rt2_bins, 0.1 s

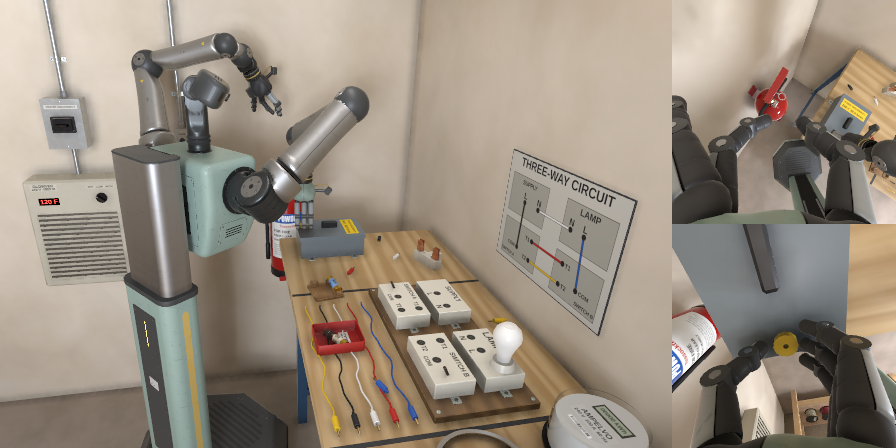R 403 -74 105, -1 -3 -100, -74 -68 3, 36, tips 0 -28 145, 23 25 147, 0 26 147, -23 25 147. L 503 167 448, 54 -10 -84, -16 -99 1, 27, tips 0 24 145, 23 -102 129, 0 -22 146, -23 -103 129. Base. Camera -702 -1111 721, 72 58 -38, 64 -77 2

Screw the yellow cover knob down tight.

0 127 128 128 129 130 173 182 128 128 128 128 128 128 128 128 128 128 128 128 128 128 128 128 128 128 199 128 128 128 128 128 128 128 128 128 128 128 128 128 128 128
